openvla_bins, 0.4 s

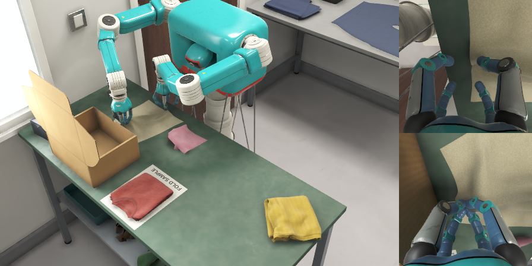R -322 -48 1933, 4 75 66, 100 2 -7, 0, tips 0 -8 124, 8 0 123, 0 6 123, -5 0 121. L -149 -135 2054, 5 74 67, -6 67 -74, 53, tips 0 33 123, 33 0 123, 0 -33 123, -33 0 123. Base. Camera 1257, -3 -76 -64

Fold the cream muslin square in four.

128 128 128 128 128 128 0 128 128 128 128 128 128 128 128 128 128 128 128 129 141 137 128 128 128 107 128 128 128 128 128 128 128 128 128 128 128 128 128 128 128
